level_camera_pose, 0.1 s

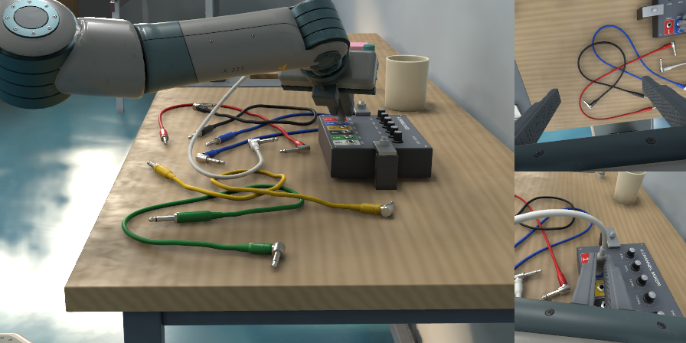R 129 277 1229, 22 53 82, 97 0 -26, 11. L 47 86 1460, 0 100 0, 2 0 -100, 128. Camera 351, 0 30 96, 100 0 0
R532569557522553582597500474011 L512521615500600500502500400128

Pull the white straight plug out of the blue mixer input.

R532566557522553582597500474000
